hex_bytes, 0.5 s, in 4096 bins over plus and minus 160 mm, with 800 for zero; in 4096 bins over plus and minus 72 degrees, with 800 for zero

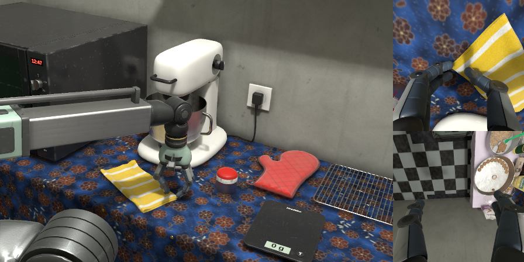R -84 490 277, 0 100 0, 47 0 88, 126, tips 0 -75 146, 12 74 147, -12 74 147. L -25 700 1091, 0 100 0, -99 0 15, 20, tips 0 19 145, 12 -18 146, -12 -18 146. Camera 1485, 2 43 90, 100 -6 0

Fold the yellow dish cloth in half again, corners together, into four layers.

8008008008008008000008008008008008008008008008008037BD63C80A7F96BFA238008A580080075C80180075B801
